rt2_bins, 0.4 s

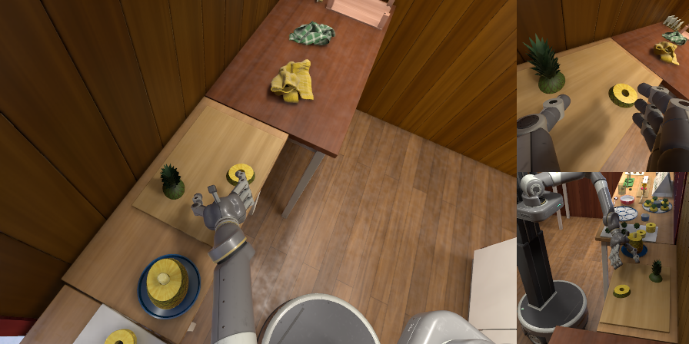R 713 -51 129, 62 -52 -59, -51 -84 21, 115, tips 0 -70 176, 30 68 178, 0 68 178, -30 69 178. Camera 458 226 952, 23 -43 -87, -76 -64 12

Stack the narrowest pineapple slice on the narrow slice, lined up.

0 143 60 104 130 130 98 62 128 128 128 128 128 128 128 128 128 128 128 128
